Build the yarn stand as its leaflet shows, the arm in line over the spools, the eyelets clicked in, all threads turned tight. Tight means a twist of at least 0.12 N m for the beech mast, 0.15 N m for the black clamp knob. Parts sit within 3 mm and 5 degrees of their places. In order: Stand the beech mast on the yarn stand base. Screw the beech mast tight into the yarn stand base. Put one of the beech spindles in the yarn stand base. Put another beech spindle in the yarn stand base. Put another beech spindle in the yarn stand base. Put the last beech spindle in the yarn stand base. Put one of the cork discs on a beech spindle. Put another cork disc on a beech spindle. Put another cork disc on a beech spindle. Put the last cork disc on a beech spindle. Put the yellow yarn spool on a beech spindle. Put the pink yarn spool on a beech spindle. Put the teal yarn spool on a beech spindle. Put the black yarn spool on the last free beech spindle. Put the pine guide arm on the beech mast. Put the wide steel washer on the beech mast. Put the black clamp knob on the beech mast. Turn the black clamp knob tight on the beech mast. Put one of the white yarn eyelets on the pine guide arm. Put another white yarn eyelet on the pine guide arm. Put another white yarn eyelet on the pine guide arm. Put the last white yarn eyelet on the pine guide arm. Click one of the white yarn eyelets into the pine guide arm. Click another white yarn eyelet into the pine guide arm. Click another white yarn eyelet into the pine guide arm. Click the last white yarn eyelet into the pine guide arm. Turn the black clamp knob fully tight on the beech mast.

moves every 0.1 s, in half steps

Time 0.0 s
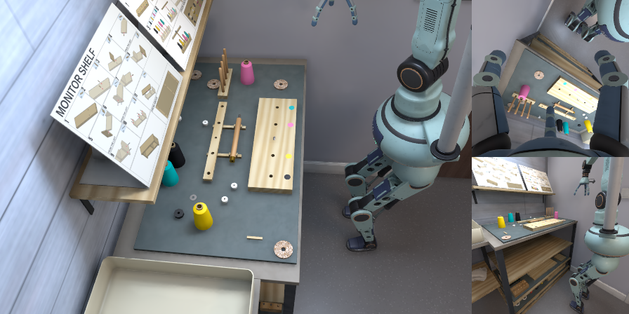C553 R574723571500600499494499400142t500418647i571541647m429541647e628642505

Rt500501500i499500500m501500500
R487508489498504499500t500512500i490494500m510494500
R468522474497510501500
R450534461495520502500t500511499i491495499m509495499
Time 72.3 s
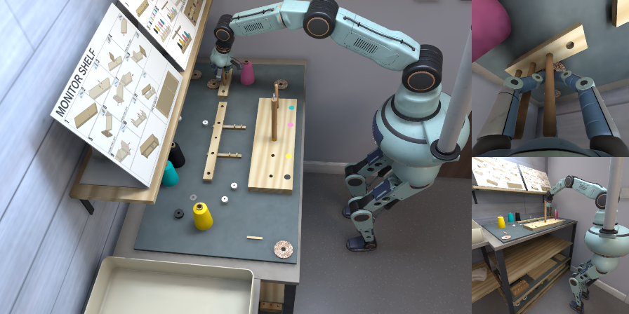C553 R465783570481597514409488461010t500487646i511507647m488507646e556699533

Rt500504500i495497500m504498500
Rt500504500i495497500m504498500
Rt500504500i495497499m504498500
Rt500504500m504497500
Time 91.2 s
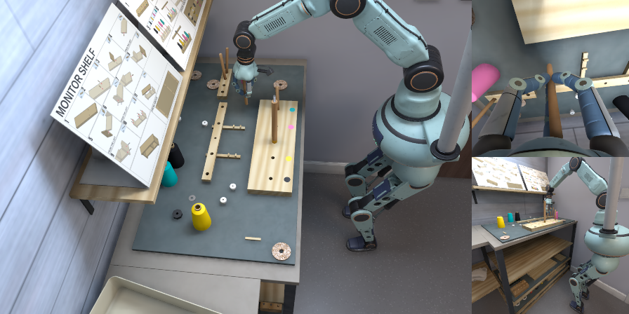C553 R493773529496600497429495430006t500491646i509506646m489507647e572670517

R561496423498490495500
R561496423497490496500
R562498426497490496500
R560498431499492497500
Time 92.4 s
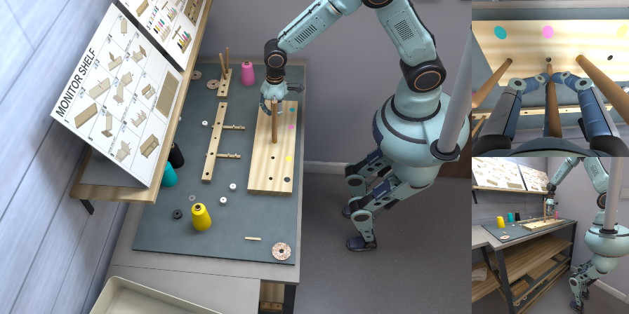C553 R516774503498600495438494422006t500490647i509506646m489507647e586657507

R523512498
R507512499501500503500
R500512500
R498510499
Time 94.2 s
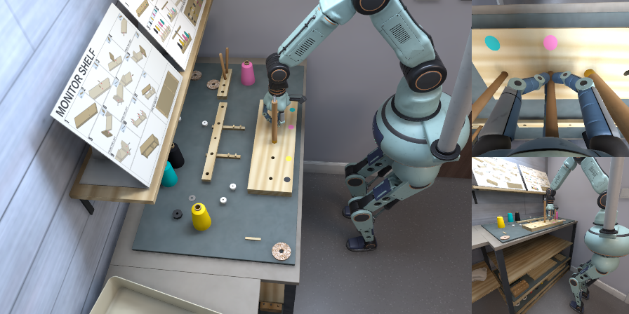C553 R519786503500600500438500422007t500490647i510506646m488505646e581661506

R500532500
R500528500i493496496m509497496
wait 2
R500526500t500503499i496498499m504498499
Rt500501500i499500500m500499500
R500524500t500498500i502501500m498501500
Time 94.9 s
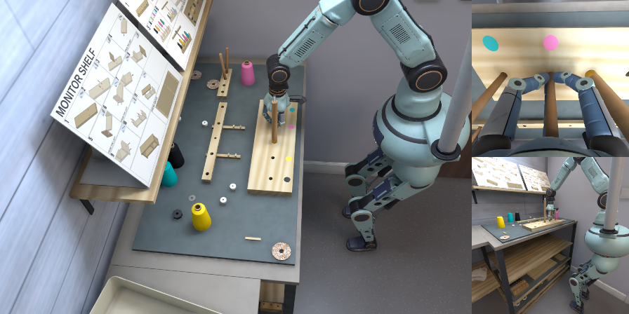C553 R519786503499600500438499422008t500490647i511506646m488505647e580661506

R501518498t500496500i503502500m497502500
R501502498t500488499i509505499m491506499
R500480500t500487499i509505500m491507500
R500444500t500491499i506503500m495505500
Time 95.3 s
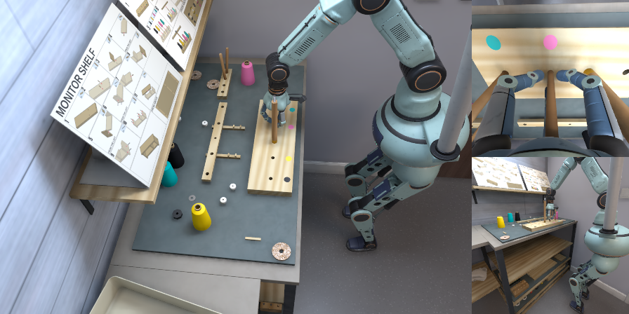C553 R519783503500600500438500422028t500478646i518511646m480510646e582661506

R502412501t500497500
R502398501
R500402500
R499426502
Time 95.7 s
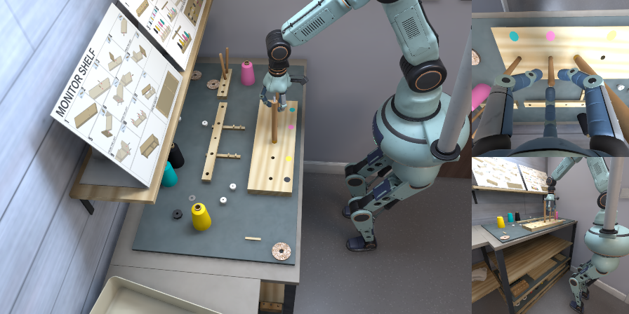C553 R519762503499600500438499422030t500477646i520511646m480512646e593653506

R496452509500502500500
R482470533500502504500
R469484560501500507500
R459496580502500510500
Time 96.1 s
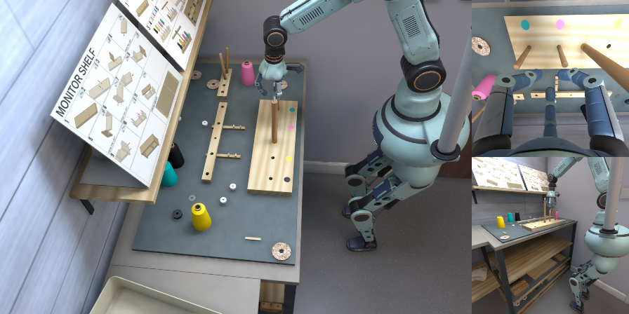C553 R514756512496600500437497422030t500477646i520511646m480512646e594652508

R451502592502500510500
R450506596503500508500
R450506594503500508500
R451506596503500508500
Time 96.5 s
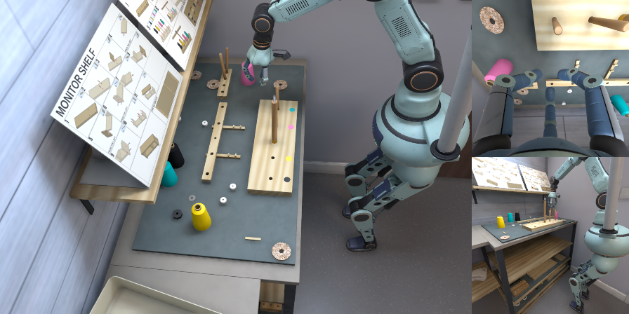C553 R503757533489599501438494422030t500477646i520511646m480512646e588657515

R452506595505500507500
R453508593505500507500
R452506595504500506500
R454504596504500506500
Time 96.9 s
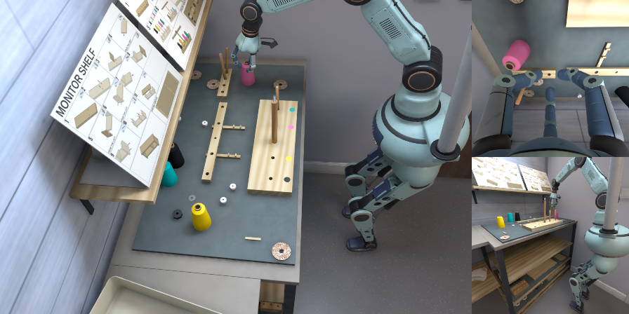C553 R492758554485599503438493422030t500477646i520511646m480512646e579664524

R453504597504498506500
R455502594502498505500
R456502596501500507500
R456500596500500509500
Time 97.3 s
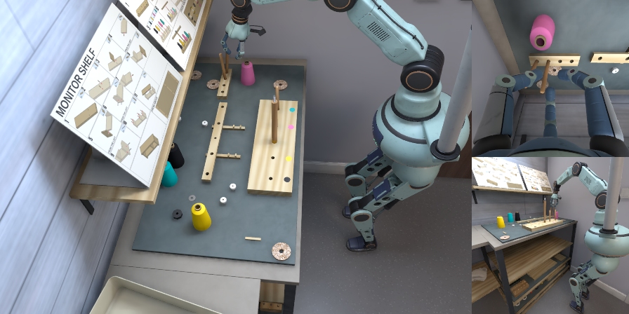C553 R482758575481598503439491421030t500477646i520511646m480512646e571676535

R458498591500500509500
R469500569501500507500
R477504547501502507500
R489502523
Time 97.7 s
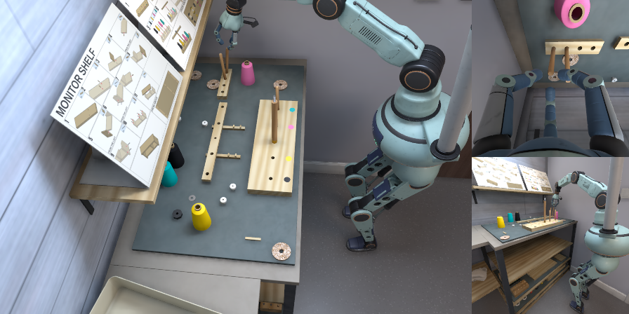C553 R475759589477597503439488422030t500477646i520511646m480512646e566689544

hold
hold
hold
R499512497
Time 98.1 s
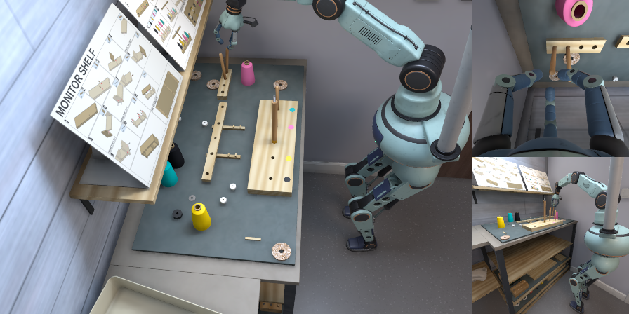C553 R475759589476597504439488422030t500477646i520511646m480512646e565690545

R500528496
R496546494
R494558495
R494568495
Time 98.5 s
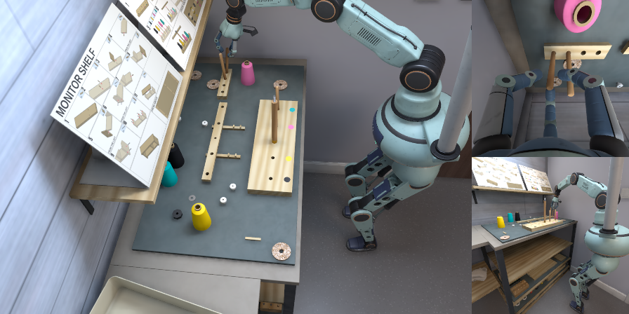C553 R474770588476597504439488422030t500477646i520511646m480512646e564691544

R494570495
R493558497
R495546497
R496532498
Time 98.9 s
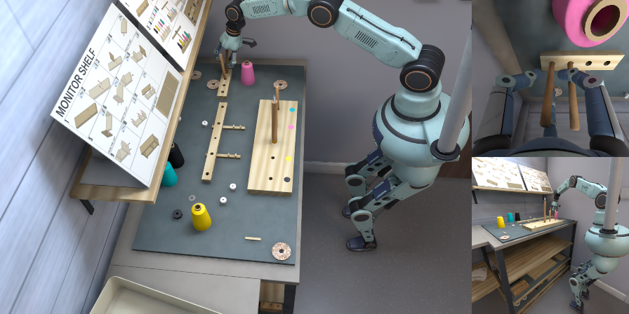C553 R473782587476597504439488422030t500477646i520511646m480512646e562697545

R498520499
R500510500
R500502500
hold
hold
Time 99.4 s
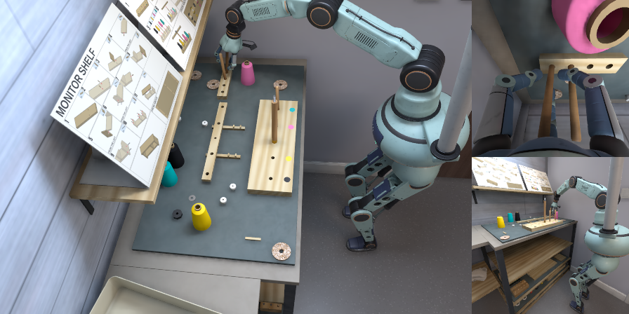C553 R473784587476597504439488422030t500477646i520511646m480512646e561698545

Rt500505500i497498500m504498500
hold
hold
Rt500505500i497498500m504498500
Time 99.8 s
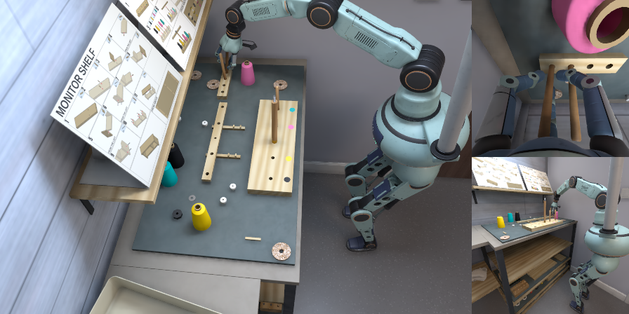C553 R473784587476597504439488422023t500481646i517510646m483510646e561698545

Ri497498500m504498500
Rt500505500i497498500m504498500
Rt500505500i496498500m504497500
Rt500505500m504497500
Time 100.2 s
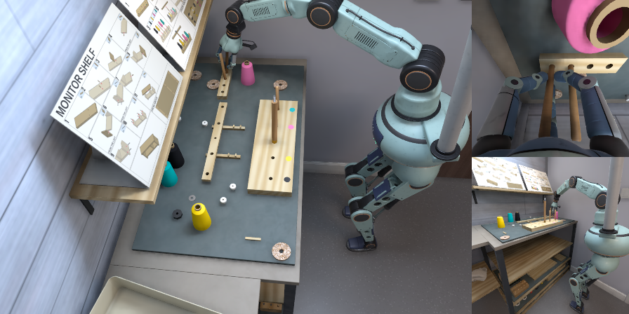C553 R473784587476597504439488422014t500487646i514508646m487508646e561698545

Rt500505500i496498500m504497500
Rt500505500i496498500m504497500
Rt500502499i497498499m504498498
Rt500507495i490494494m511494493
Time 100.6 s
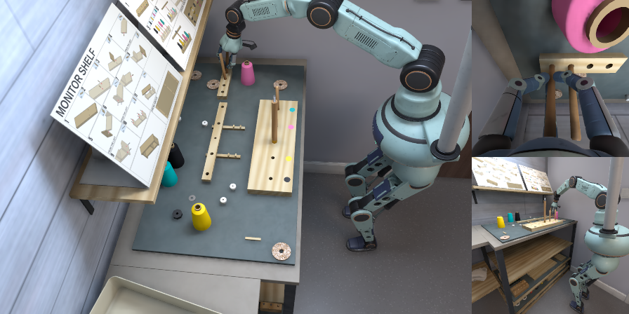C553 R473783587476597504439488422009t500490647i512507647m489506648e561698545

Rt500513492i484490489m518490488
Rt500515491i482490487m518489487
R500498500t500514492i483491488m518490488
R502486501t500509495i488494493m512494493
R504470502
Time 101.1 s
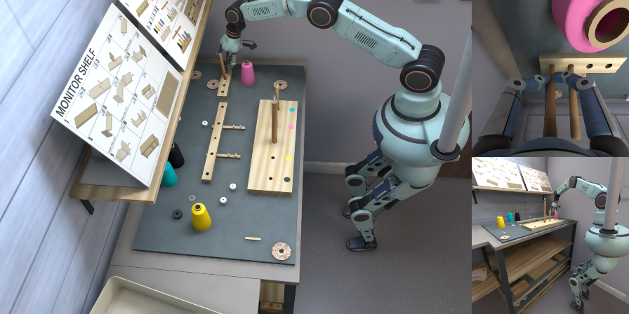C553 R473782587476597504439488422006t500491646i511506646m490505646e561697545

R509448500
R516428490
R525424467500502500500
R532428442501506498500
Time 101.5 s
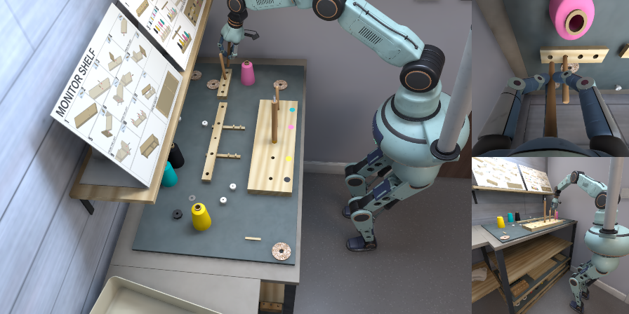C553 R476769584476597504438488422006t500491646i511506646m490506646e566687542

R532436424502506496500i487493492m513493492
R526446413503506495500t500511494i485492491m515492491
R522456408503506493500t500512493i483491489m517491489
R517460404503506493500t500513493i482490489
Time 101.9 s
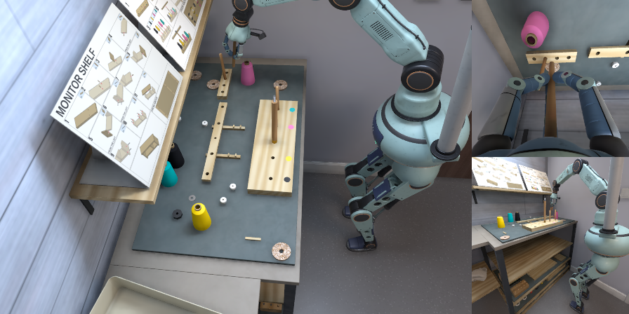C553 R483756566479597508434492425006t500491646i511506646m490505646e574671530

R514464402502506492500
R512466401502504492500
R511468399502504492500
R510472401502506492500t500511494i485492491m515492491
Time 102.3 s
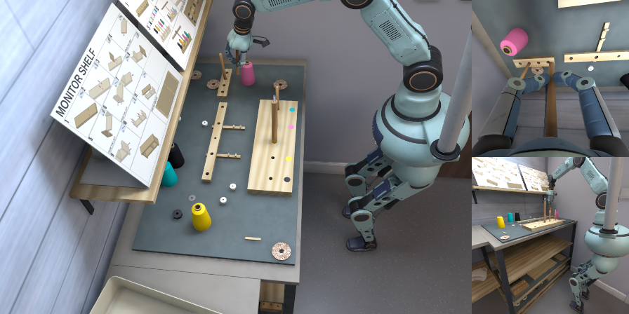C553 R486749547484598510432496427006t500491646i511506646m490505646e578664519

R506474399503506490500t500509495i487493492m513493492
R506474396503504490500
R507478397502504492500
R508480400500506491500t500510495i486492492m514493492
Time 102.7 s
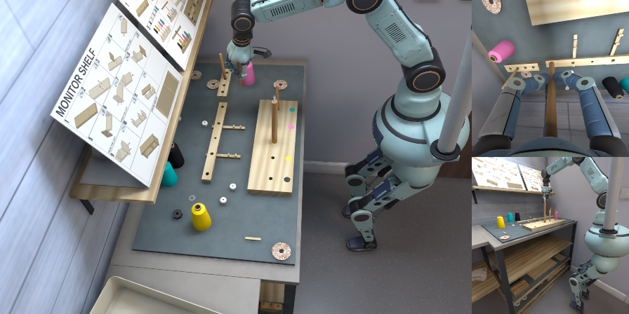C553 R488743524490599513429503430006t500491646i511506646m490505646e579663510

R509484398500506491500
R511488394499504493500t500511494i485492491m515492491
R517492395498504495500i484492490m516492490
R521496397498506495500
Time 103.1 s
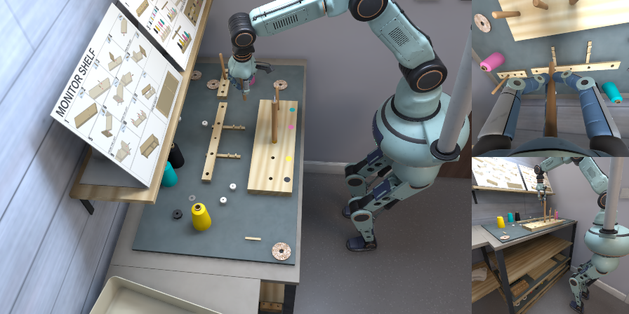C553 R491740502497599514426507433006t500491646i511506646m490505646e578663501

R526504399496506494500t500512493i483491489m517491489
R531516404495506496500t500513493i482490489
R539532414494506499500
R547546425490506502500
